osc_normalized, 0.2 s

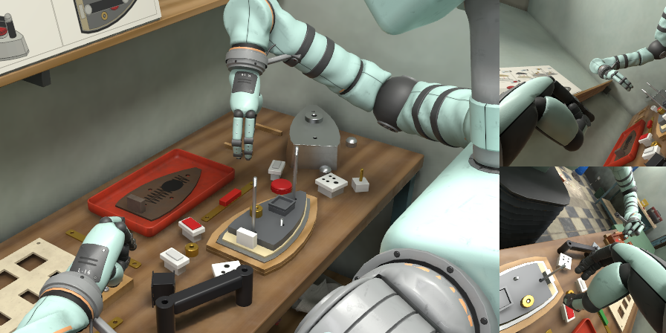R 491 -169 167, 0 0 -100, -42 91 0, 32, tips 13 17 105, 20 62 105, 5 62 105. L 450 131 166, 33 -78 -53, -20 48 -85, 0, tips 18 -37 67, 15 -39 104, 5 -37 62. Base. Camera -43 596 650, 49 -72 -49, -82 -58 3

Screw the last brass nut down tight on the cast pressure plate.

[0.064, 0.186, 0.003, -0.004, 0.003, 0.530, 0.20, 0.000, 0.000, 0.000, 0.000, 0.000, 0.000, 0.000, 0.000, 0.000, 0.000, 0.000, 0.000, 0.000, 0.000, 0.000, 1.00, 0.000, 0.000, 0.000, 0.000, 0.000, 0.000, 0.000, 0.000, 0.000, 0.000, 0.000, 0.000]
